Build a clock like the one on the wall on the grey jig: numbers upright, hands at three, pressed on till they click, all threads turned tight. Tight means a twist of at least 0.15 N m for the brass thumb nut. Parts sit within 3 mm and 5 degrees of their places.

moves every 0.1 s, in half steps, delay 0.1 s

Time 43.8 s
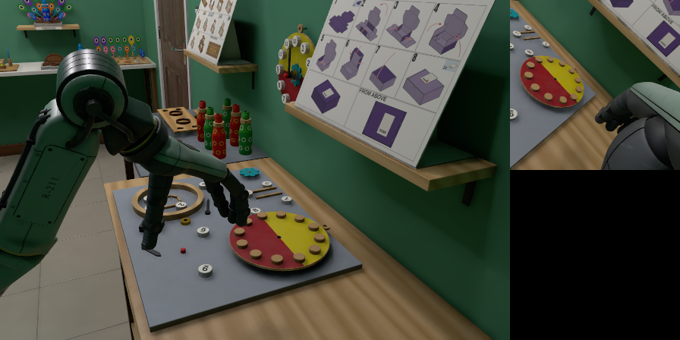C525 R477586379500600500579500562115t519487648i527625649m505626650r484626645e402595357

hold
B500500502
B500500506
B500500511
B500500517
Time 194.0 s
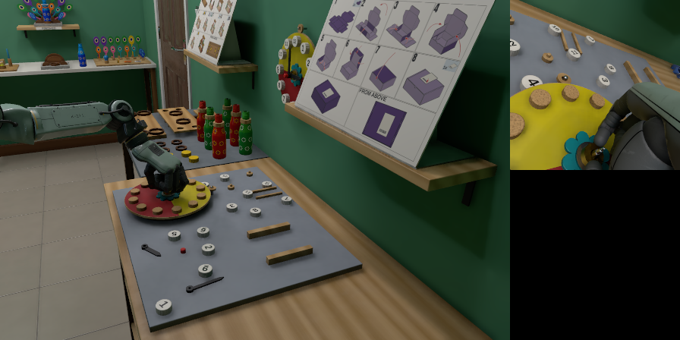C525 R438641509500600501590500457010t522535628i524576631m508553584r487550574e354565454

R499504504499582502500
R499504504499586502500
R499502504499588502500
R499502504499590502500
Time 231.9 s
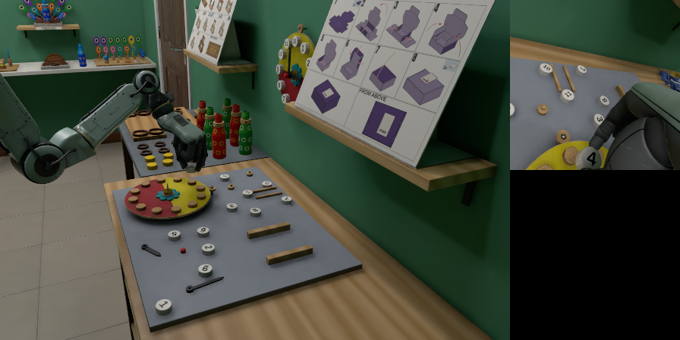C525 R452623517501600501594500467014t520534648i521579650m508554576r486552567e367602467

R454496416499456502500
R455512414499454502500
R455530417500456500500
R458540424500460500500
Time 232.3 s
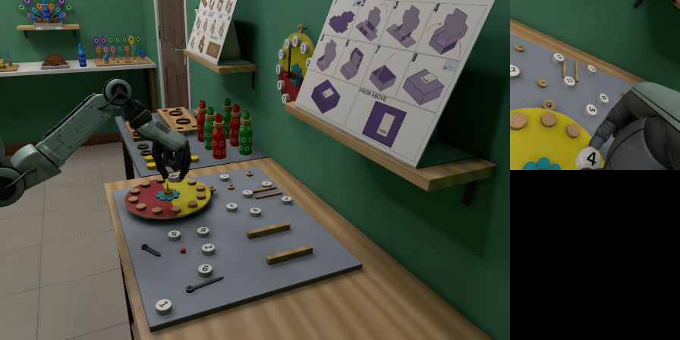C525 R444624501500600500600500497014t520534648i521579650m508554576r486552567e355605453

R463542433500464500500
R473540446500470500500
R483534464500482500500
R490524480498490499500
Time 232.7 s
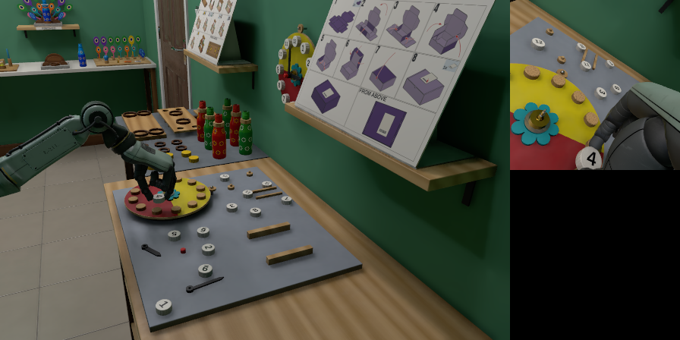C525 R436633487500600501597500523014t520534648i521579650m508554576r486552567e335605440

hold
R498502499
hold
hold
R498510499
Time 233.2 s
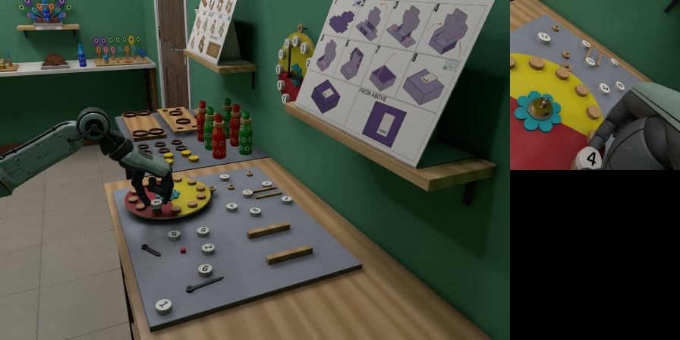C525 R435635486501600500597499525014t520534648i521579650m508554576r486552567e333605439

R500518497500502503500
R500522497t502512497
R500518500
R500512500
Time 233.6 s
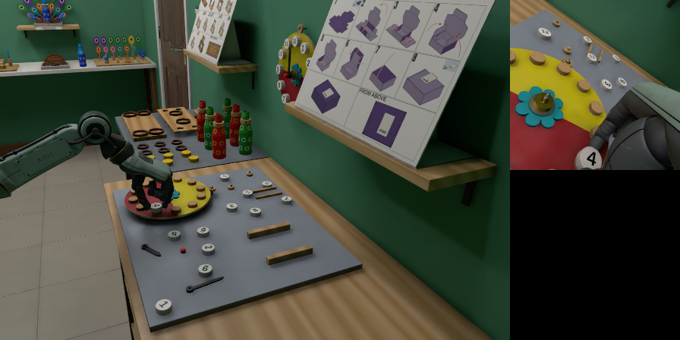C525 R435638485499600500597501524014t520534648i521579650m508554576r486552567e332604439

hold
hold
Rt501509498i501491498
Rt500503499i500497499
Rt500499500i500501500
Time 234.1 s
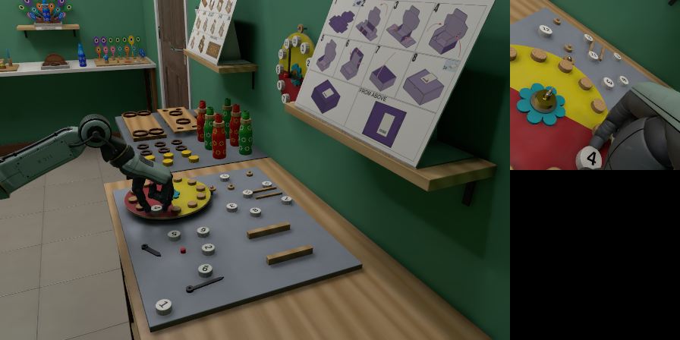C525 R435639485499600500597501524014t520534648i521579650m508554576r486552567e332604439

hold
R500500500t500499500i500501500
Rt500499500
Rt500498500i500502500
Rt500498500
hold
Rt500498500m500499506r500498505
R500498500t500498500m500498509r500499506
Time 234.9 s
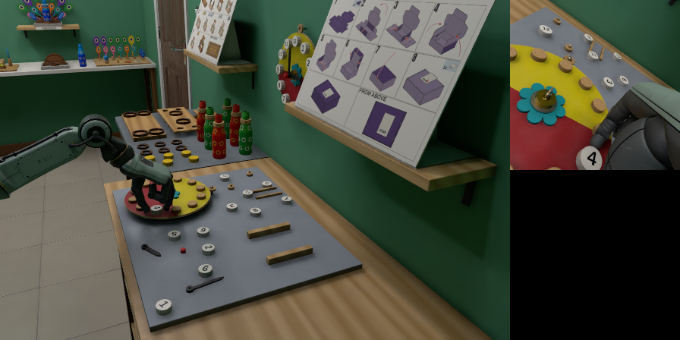C525 R435639485499600500597501524019t520530648i521583650m508554576r486552567e332604439

R500492500i499501500m500498509r500499506
R500482500m500500507r501499506
R500470500m500500505r501499505
R502462497500504500500t500497500i500502500m500500503r501498505
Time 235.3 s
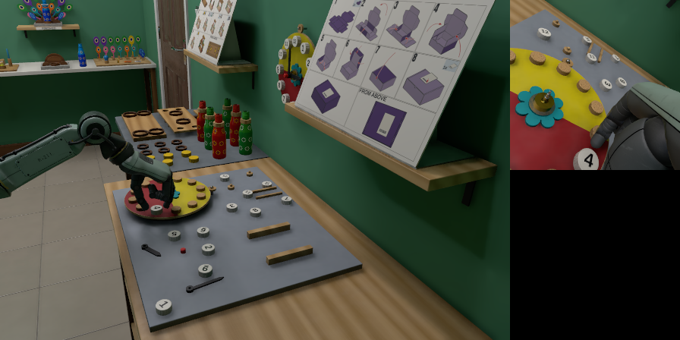C525 R435636485499600500597501524020t520529648i520584650m508552586r486550575e332604439

R516464477500518500500i500502500m500500502
R531472453500532500500r500499502
R543490437500546500500
R548506428498552499500
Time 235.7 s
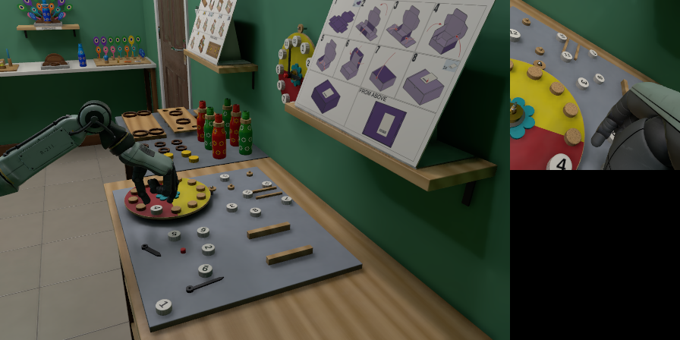C525 R441630476500600501600500501024t520526648i520586650m508552589r487548579e337605442

R545516432497550500500
R540522442497544500500
R528524461498530499500
R516522477498518499500
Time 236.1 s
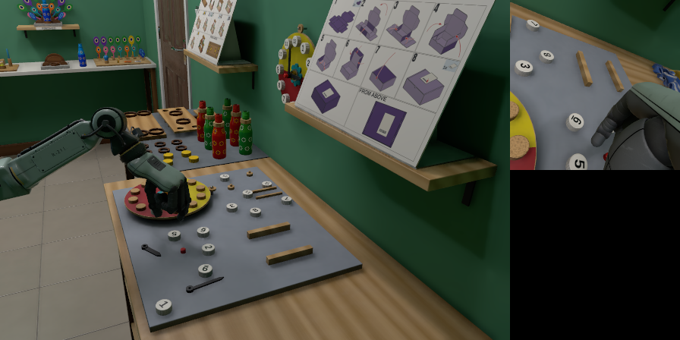C525 R449634464500600501596501470024t520526648i520586650m508552589r487548579e342606444

R506512489m500500501
hold
R500502500
hold
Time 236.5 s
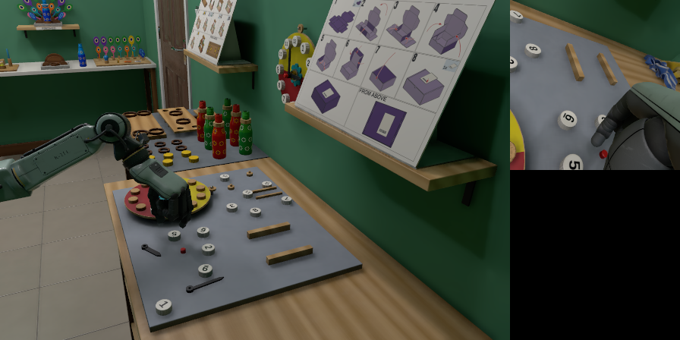C525 R450635463500600500594500467024t520526648i520586650m508552590r487548579e342606445

hold
hold
R499508504500502500500
R501520508
R502532507500502500500
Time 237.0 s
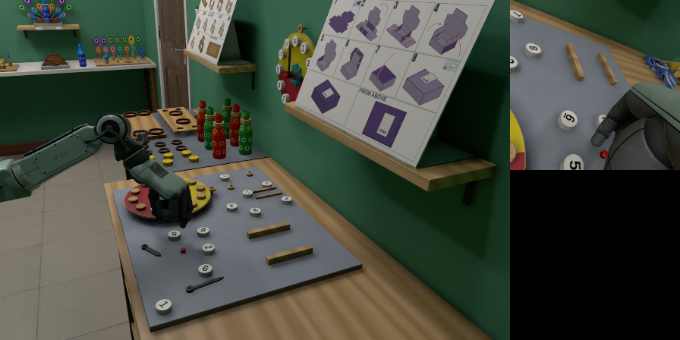C525 R450636463500600500594500467024t520526648i520586650m508552590r487548579e342606445

R502540504t500501500
R500536503t500504500i500496500
R499524502
Rt500504500
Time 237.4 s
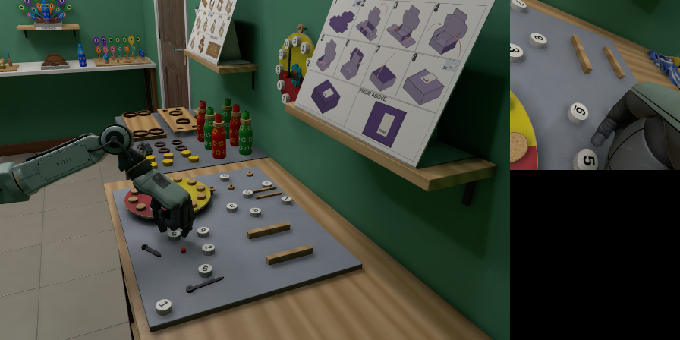C525 R451644464500600500594500466021t520528648i520585650m508552590r487548579e341606444

R500504500t500503500i500496500
Ri500496500
Rt499503500i500496500
Ri501496500
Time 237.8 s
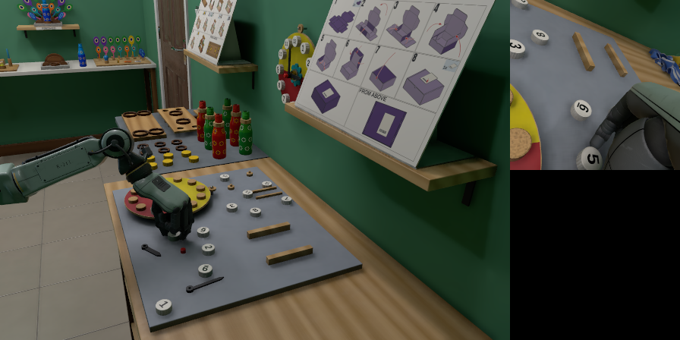C525 R451645464500600500594500466016t520531648i520581650m508552590r487548579e341606444

Rt500501500i500498500
R500498500t501505499i501494499m500500497r500500498
R495492504500492500500t502509498i501490497m500499496r500500496
R491482508500482500500t501510498
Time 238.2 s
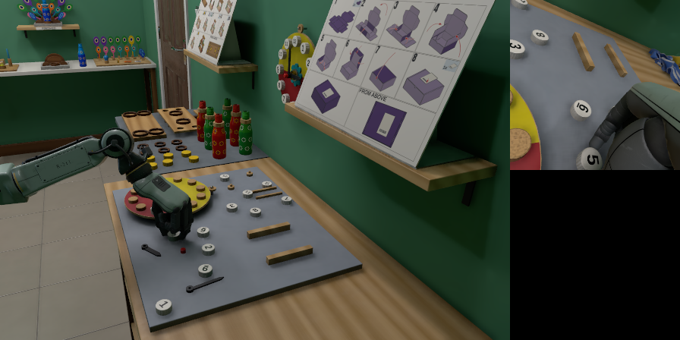C525 R451645464500600500594500466015t519532648i520579650m508552588r487548579e340605444

R483474515500470500500t501512497i501489497m500500496r500500496
R478468521500458500500m500500496r500500497
R473464525502448501500t501513497m500500496r500500497
R472460526502444501500i502489497m500500496r500500497
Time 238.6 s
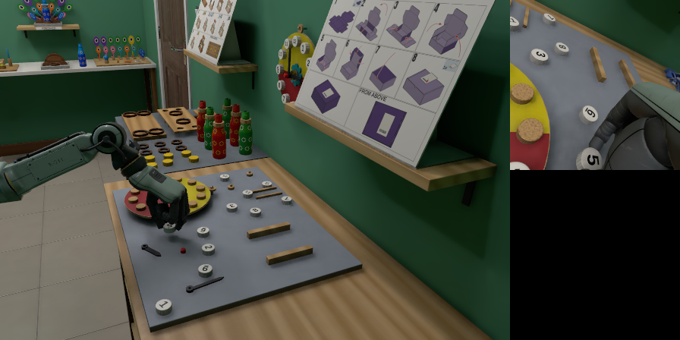C525 R447640467500600500599500487013t520533648i520578650m508552584r487549574e337605443

R471460528500442500500m500500496r500501497
R470464530500440500500m500500496r500501497
R470474530502440501500
R470482530502440501500m500501498r500501498
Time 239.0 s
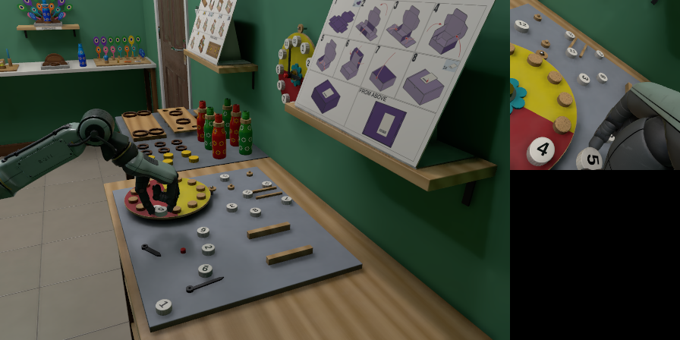C525 R440631474500600499593500536013t520533648i521578650m508552578r487549570e335605444

R470492530502440501500
R471498528502440501500
R471502528500442503500m500502499r499502499
R470504530500442503500
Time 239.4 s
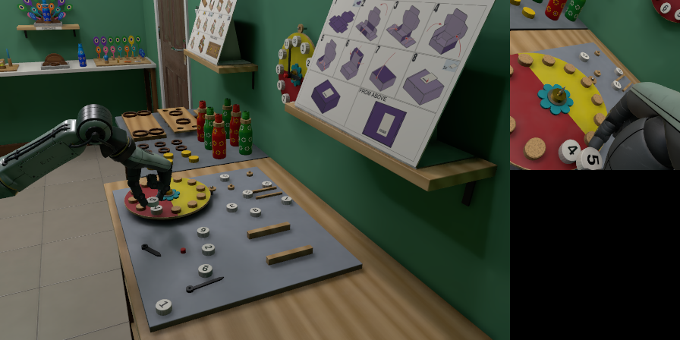C525 R433629481501600499568500573014t520533648i521578650m508553577r487550569e338605445

R470508530502440501500
R471512528502440501500
R472518526500446503500
R476520524500452503500
